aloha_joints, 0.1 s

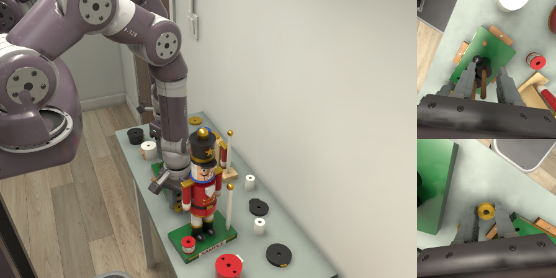R joints -16 54 60 65 -32 2 6, 351 -112 21, 0 -2 -100, -66 75 -1, 31. L joints -25 54 35 86 5 4 -47, 379 40 90, 1 -1 -100, 92 40 0, 39. Torso joints 916. Base. Camera 116 -797 780, 34 73 -59, 91 -42 1
[-0.431, 0.940, 0.615, 1.497, 0.094, 0.074, -0.819, 0.41, -0.274, 0.945, 1.047, 1.126, -0.557, 0.031, 0.113, 0.33, 0.916, 0.000, 0.000, 0.000]

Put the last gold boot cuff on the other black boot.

[-0.314, 0.819, 0.805, 1.468, 0.171, 0.042, -1.018, 0.53, -0.282, 0.835, 1.005, 1.280, -0.551, 0.030, 0.093, 0.28, 0.915, 0.000, 0.000, 0.000]
